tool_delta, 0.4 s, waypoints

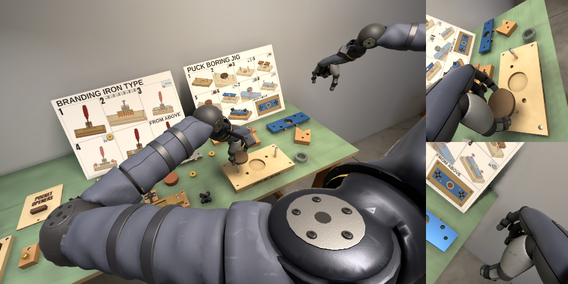R 416 422 785, 0 100 0, -52 0 86, 47, tips 15 5 124, 15 89 126, 6 44 74, -10 40 66, -22 39 60. L 42 471 455, 0 100 -1, -64 0 -77, 32, tips 15 -16 124, 15 -80 125, 6 -45 62, -10 -42 56, -22 -42 51. Base. Camera 1454, -6 67 74, 100 9 0

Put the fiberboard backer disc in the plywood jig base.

R500500500500500500499t499500500i500500500m500500500r500500500l500500500 L530438543500500511485t501478496i502522496m500500500r499501501l501501501 B500500500
